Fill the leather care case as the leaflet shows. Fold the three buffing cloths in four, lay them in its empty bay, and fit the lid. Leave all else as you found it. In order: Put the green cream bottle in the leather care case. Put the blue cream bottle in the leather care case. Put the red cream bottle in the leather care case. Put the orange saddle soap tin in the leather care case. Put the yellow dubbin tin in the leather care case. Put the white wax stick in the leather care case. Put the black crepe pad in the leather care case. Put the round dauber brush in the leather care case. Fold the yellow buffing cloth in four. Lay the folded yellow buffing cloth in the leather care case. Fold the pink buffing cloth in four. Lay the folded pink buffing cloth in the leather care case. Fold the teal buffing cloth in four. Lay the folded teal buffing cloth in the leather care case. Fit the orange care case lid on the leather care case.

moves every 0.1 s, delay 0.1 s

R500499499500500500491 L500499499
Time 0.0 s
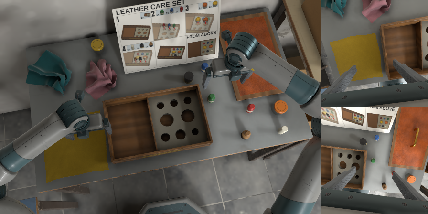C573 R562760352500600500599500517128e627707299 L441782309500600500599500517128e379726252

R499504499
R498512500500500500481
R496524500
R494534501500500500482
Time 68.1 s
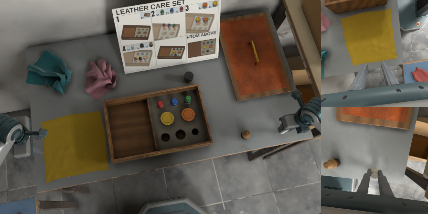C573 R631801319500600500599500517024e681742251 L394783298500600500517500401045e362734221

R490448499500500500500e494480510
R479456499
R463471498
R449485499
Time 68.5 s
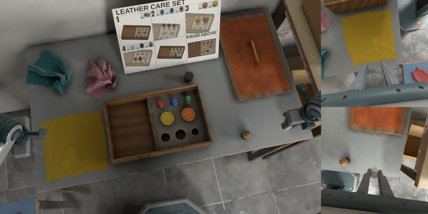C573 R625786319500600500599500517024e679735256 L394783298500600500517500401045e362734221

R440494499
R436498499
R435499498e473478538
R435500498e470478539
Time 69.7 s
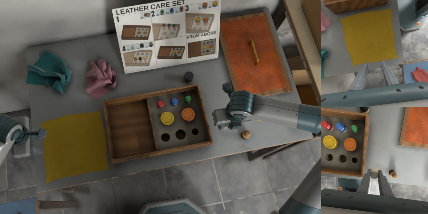C573 R560785318501600500599499517024e641715294 L393783298500600500517500401045e362734221

R442505499e449489528
R450512499
R466524499
R481533499
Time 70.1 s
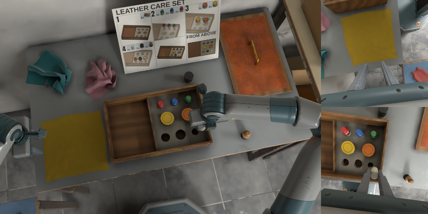C573 R543788317501600500599499517024e626713302 L393783298500600500517500401045e362734221

R493534499
R499529499
R500518499
hold
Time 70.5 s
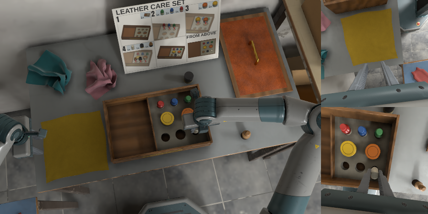C573 R541799317500600500599500517024e624718305 L393783298500600500517500401045e362734221

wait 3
L501499499
hold
R502499499
hold
hold
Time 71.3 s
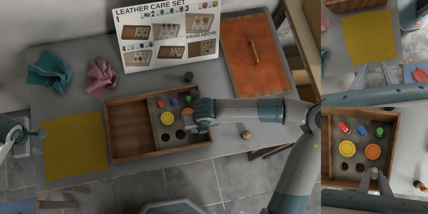C573 R541799317500600500599500517024e624719305 L393783298500600500517500401045e362734221

hold
R501502499
R502505499
R502507498
R501508499
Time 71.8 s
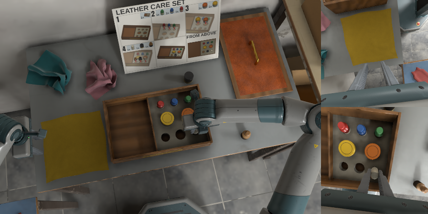C573 R541800317501600500599499517024e624720306 L393783298500600500517500401045e362734221

R501508499
R501509499e499504502
R501509499e499504502
R501508499e499504502
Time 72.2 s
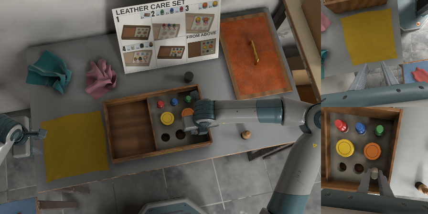C573 R541803317500600500599500517024e624721306 L393783298500600500517500401045e362734221

R501507499e499504502
R501505499
hold
hold
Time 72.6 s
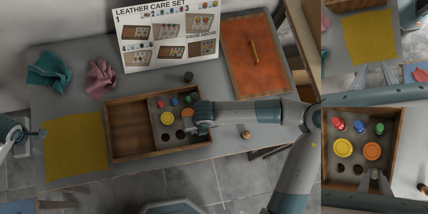C573 R541806317500600500599500517024e624722306 L393783298500600500517500401045e362734221

R501501499500500500514
hold
R500500499
hold
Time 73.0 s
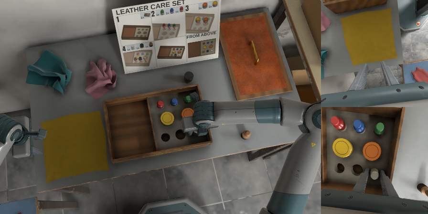C573 R541806317501600500599499516038e624722307 L393784298500600500517500401045e362734221

hold
hold
hold
R501489500
R501478500
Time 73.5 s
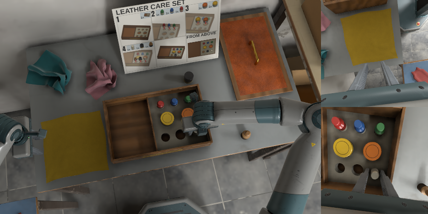C573 R541805317501600500599499517038e623721307 L393783298500600500517500401045e362734221

R501463500
R501455502500500500503e501478492
R500457512e498481494
R500466524500500500503e493487498
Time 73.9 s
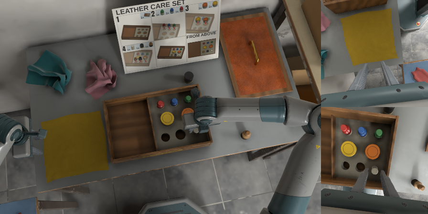C573 R541794318500600500599500517041e624717305 L393783298500600500517500401045e362734221

R498479539e489495503
R497490550500500500503
R497496556
R497499558501500500504
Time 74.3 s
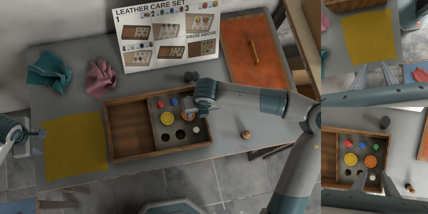C573 R539787334500600499599500517047e620714306 L393783298500600500517500401045e362734221

R497500558
R497500559501500500504e472509513
R497501559e468509513
R497500559501500500504e464509513
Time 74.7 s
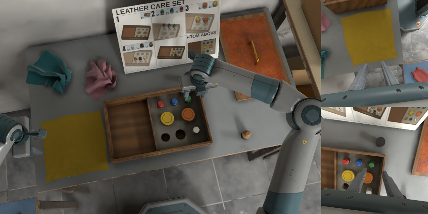C573 R538787354500600499599500517055e611718310 L393783298500600500517500401045e362734221

R497501559
R497502557
R498509545
R499518531
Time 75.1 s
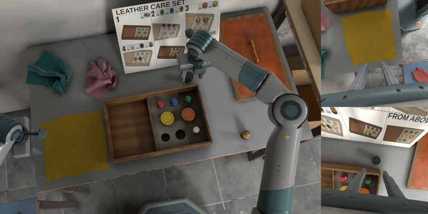C573 R536788372500600499599500517059e598722314 L393784298500600500517500401045e362734221

R500523516
R501523507
R501515502
R501508500
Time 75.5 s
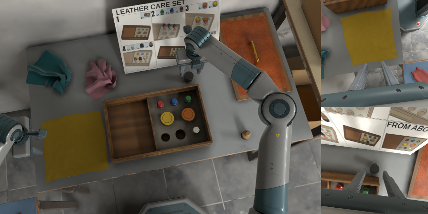C573 R535795377500600500599500517059e595726315 L393783298500600500517500401045e362734221

hold
hold
hold
R501511499500500500497
R501523499
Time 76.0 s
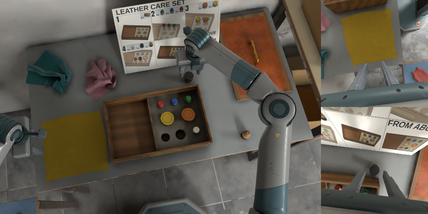C573 R535796377500600500599500517059e595727316 L393783298500600500517500401045e362734221

R501530499
R501529499
R501519499
R501509499
